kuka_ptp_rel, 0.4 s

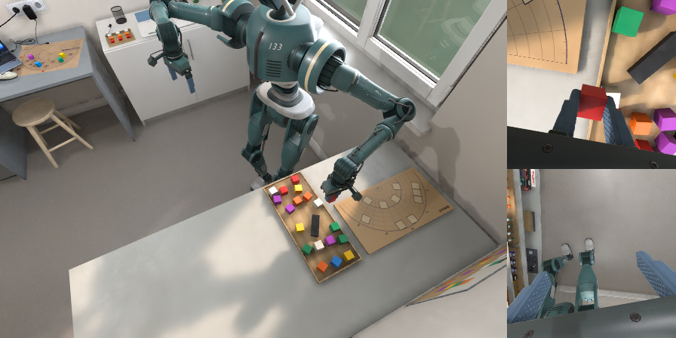R joints 103 62 -87 127 -76 98 -114, 348 -229 355, 0 0 -100, 0 -100 0, 110. L joints -52 51 33 120 58 -81 72, 213 465 90, 1 -1 -100, 91 -41 1, 29. Torso joints 484. Base. Camera 763 606 1050, -37 -40 -83, -70 72 -3

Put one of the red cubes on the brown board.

R: PTP_REL {A1 -0.10, A2 -0.02, A3 -0.06, A4 0.01, A5 -0.12, A6 -0.08, A7 0.00}
L: PTP_REL {A1 -1.98, A2 -19.01, A3 15.07, A4 -2.01, A5 -2.77, A6 -6.52, A7 -28.77}
L: GRIP(18.9)
